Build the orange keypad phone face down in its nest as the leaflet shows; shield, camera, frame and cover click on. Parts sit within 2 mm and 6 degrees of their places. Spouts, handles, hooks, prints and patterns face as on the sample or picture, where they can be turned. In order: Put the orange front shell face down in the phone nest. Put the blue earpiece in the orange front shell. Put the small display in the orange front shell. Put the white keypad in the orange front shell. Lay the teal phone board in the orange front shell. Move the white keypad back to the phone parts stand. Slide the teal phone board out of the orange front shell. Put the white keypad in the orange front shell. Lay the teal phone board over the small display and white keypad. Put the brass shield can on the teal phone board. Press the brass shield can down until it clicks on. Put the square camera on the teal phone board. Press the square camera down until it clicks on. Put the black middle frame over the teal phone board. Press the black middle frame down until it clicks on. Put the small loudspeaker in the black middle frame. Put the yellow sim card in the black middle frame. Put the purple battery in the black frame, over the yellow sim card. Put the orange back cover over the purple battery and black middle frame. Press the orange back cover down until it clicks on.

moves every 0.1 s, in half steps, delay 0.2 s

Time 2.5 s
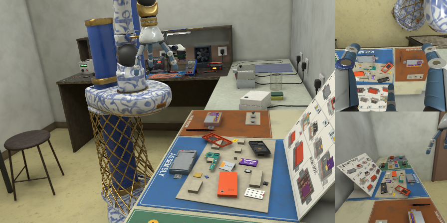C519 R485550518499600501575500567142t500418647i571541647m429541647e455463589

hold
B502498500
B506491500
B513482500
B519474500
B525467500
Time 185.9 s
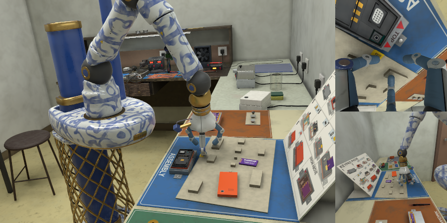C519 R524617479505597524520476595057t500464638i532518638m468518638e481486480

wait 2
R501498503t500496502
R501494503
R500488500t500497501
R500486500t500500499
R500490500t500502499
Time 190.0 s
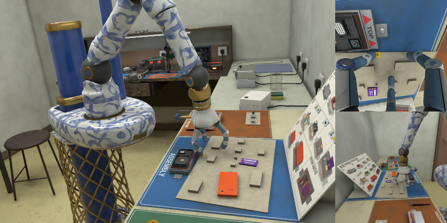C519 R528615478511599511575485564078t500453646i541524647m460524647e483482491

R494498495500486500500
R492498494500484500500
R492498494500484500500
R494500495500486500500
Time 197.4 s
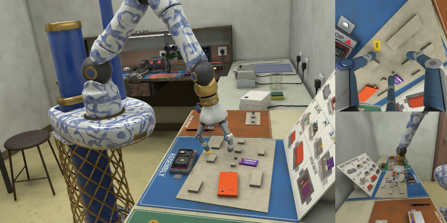C519 R536611471517599499598483498078t500453646i541524647m460524647e487483502

R485498500482436510500
R483498499479428512500
R481500498478426514500
R481504498482430516500
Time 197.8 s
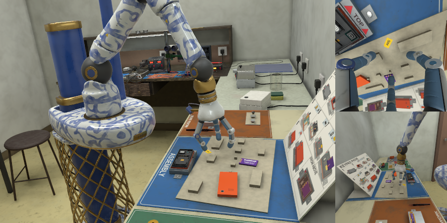C519 R532610471512599492587494549078t500453646i541524647m460524647e485481503

R483506499484436515500
R487506499489452510500
R494504499493472506500
R496502500497488503500
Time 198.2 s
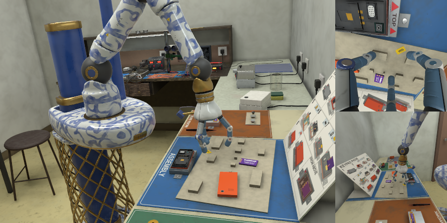C519 R529611470508599486559507581078t500453646i541524647m460524647e485481505

hold
R500500500
hold
hold
R500504500
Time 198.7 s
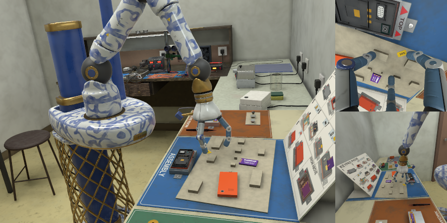C519 R528611470507599485556508582078t500453646i541524647m460524647e486481505

R498508499
R499510497499500502500
R501512498
R502512501
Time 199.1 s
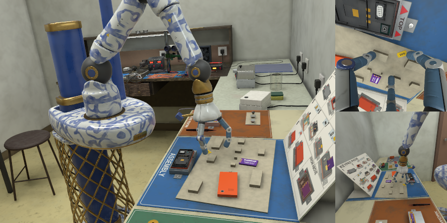C519 R528613470507599485556508582078t500453646i541524647m460524647e487482505

R500510500
R500506500
R500504500
R499502497500498500500
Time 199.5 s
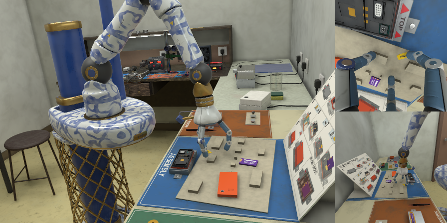C519 R528615470507599485556509582078t500453646i541524647m460524647e488484504

R500502496500496500500
R503502495500488500500
R505500494500480500500i500499500
R507500494500472500500i500498500
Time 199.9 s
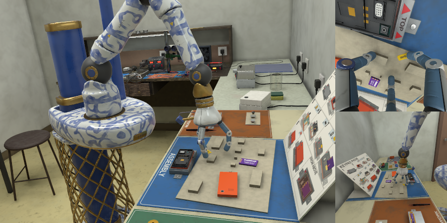C519 R528615470507599486554509584078t500453646i541525647m460524647e488484503

R507500494498466499500i500498500
R506500496499466497500i500498500
R505500498501472498500
R503502497500480500500i500498500
